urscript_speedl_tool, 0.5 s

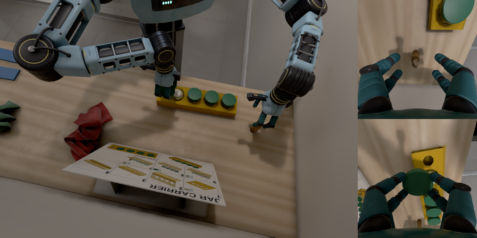R -17 660 398, 6 100 -3, 32 1 95, 41, tips 20 -28 130, 19 30 131, -19 28 131, -19 -27 131. L 326 652 295, 0 100 0, 16 0 99, 62, tips 19 39 131, 19 -39 131, -19 -39 131, -19 39 131. Base. Camera 1648, 4 92 39, 100 -4 0

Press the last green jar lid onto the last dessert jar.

speedl(in_tool([-0.040, 0.046, 0.034, -0.02, 0.00, -0.20]), a=5) # right
rq_move(195) # right
set_thumb([0.000, 0.000, 0.000]) # right
set_index([0.000, 0.000, 0.000]) # right
set_middle([0.000, 0.000, 0.002]) # right
set_ring([0.000, 0.000, 0.002]) # right
speedl(in_tool([-0.002, 0.001, 0.000, 0.00, 0.00, 0.00]), a=5) # left
rq_move(112) # left
set_thumb([0.000, 0.000, 0.000]) # left
set_index([0.000, 0.000, 0.000]) # left
set_middle([0.000, 0.000, 0.000]) # left
set_ring([0.000, 0.000, 0.000]) # left
set_base([0.000, 0.000, 0.000])
